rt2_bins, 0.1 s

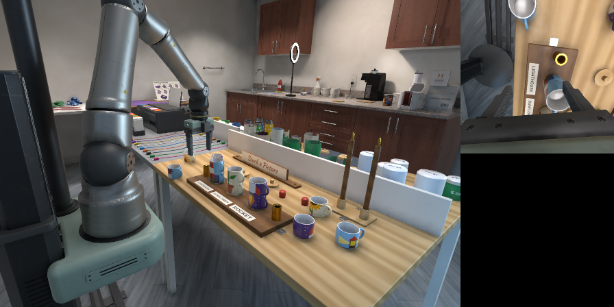R 406 222 157, 0 0 -100, 98 21 0, 84. Base. Camera -58 -618 455, 56 77 -31, 81 -58 1

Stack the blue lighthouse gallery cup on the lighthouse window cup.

0 122 147 120 129 128 131 60 128 128 128
